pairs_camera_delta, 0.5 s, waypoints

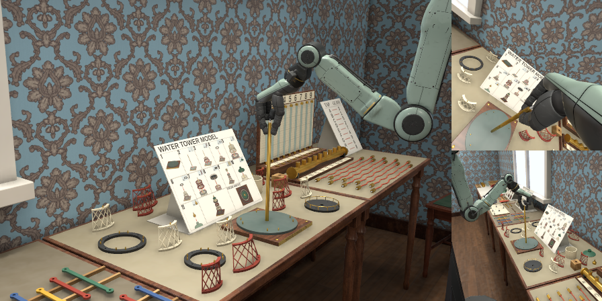R 137 -67 1494, -1 98 22, -80 -14 58, 0, tips 19 42 149, 23 67 151, 8 52 87, -13 49 78. Base. Camera 1348, 1 -98 -22

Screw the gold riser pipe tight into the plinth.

position x=+0 y=+0 z=+0 grip=+5 thumb thumb_x=-5 thumb_y=-4 thumb_z=-1 index index_x=+6 index_y=+3 index_z=-1 middle middle_x=+0 middle_y=+0 middle_z=+0 ring ring_x=+0 ring_y=+0 ring_z=-1
